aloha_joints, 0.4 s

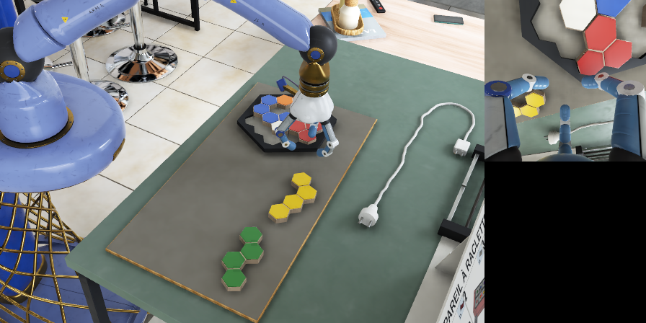R joints -26 56 -22 68 21 59 -24, 631 147 51, 1 0 -100, 90 44 1, 57, tips 0 -36 137, 32 18 138, -32 18 138. Torso joints 511. Base. Camera 728 -795 864, -19 71 -68, 97 26 0
[-0.459, 0.969, -0.382, 1.190, 0.364, 1.036, -0.412, 0.40, 0.000, -0.036, 0.137, 0.032, 0.018, 0.138, -0.032, 0.018, 0.138, 0.511, 0.000, 0.000, 0.000]

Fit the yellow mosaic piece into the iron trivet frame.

[-0.355, 0.988, -0.469, 1.176, 0.446, 1.065, -0.267, 0.40, 0.000, -0.037, 0.138, 0.032, 0.018, 0.138, -0.031, 0.018, 0.137, 0.509, 0.000, 0.000, 0.000]
